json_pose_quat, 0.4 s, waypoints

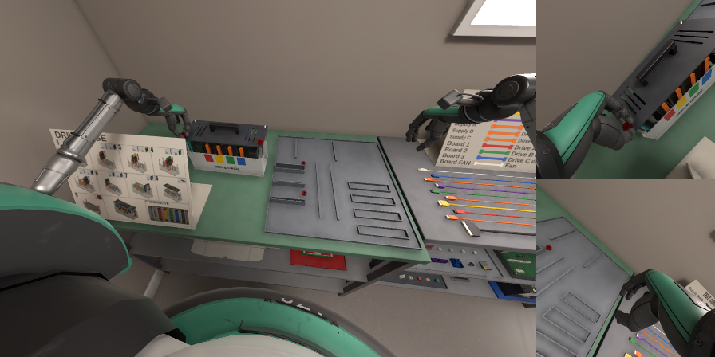R 609 -274 236, 0 -1 -100, 96 27 0, 28, tips 15 25 124, 24 68 125, 7 68 126, -10 40 66, -21 39 60. L 516 474 182, -1 2 -100, -99 10 1, 8, tips 16 -32 124, 24 -53 124, 7 -58 125, -10 -40 61, -21 -39 56. Base. Head 17 49. Camera 85 23 572, 61 19 -77, 28 -96 -1
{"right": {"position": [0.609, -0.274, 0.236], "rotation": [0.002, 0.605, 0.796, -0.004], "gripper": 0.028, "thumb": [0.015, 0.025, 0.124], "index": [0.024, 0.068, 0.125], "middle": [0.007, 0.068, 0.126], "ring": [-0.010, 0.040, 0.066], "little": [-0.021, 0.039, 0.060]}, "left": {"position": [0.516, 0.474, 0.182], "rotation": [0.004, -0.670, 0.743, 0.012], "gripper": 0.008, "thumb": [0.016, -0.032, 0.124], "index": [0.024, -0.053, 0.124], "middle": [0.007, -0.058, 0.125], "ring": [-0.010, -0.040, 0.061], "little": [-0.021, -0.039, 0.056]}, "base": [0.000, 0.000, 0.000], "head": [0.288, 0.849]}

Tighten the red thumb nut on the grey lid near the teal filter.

{"right": {"index": [0.024, 0.067, 0.125], "little": [-0.021, 0.039, 0.059]}, "left": {"position": [0.516, 0.476, 0.182], "rotation": [0.002, -0.286, 0.958, 0.007], "gripper": 0.000, "thumb": [0.015, -0.044, 0.120], "index": [0.023, -0.050, 0.123], "middle": [0.006, -0.050, 0.122], "ring": [-0.010, -0.041, 0.057], "little": [-0.021, -0.040, 0.053]}, "head": [0.287, 0.847]}
